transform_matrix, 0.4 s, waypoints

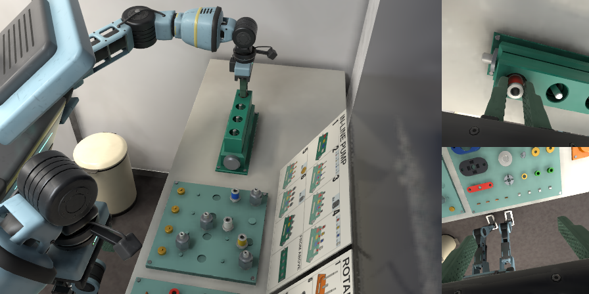R 423 -280 378, 0 0 -100, 0 -100 0, 110. L 547 571 123, 1 0 -100, 0 -100 0, 21. Base. Camera 675 -589 982, -13 71 -69, 99 17 -1
right matrix: 1.000 -0.002 0.001 0.423 -0.002 -1.000 -0.004 -0.280 0.001 0.004 -1.000 0.378; gripper: 0.110
left matrix: 1.000 0.002 0.009 0.547 0.002 -1.000 -0.005 0.571 0.009 0.005 -1.000 0.123; gripper: 0.021
base: 0.000 0.000 0.000

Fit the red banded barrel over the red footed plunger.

left matrix: 1.000 0.002 0.010 0.547 0.002 -1.000 -0.005 0.571 0.010 0.005 -1.000 0.120; gripper: 0.034
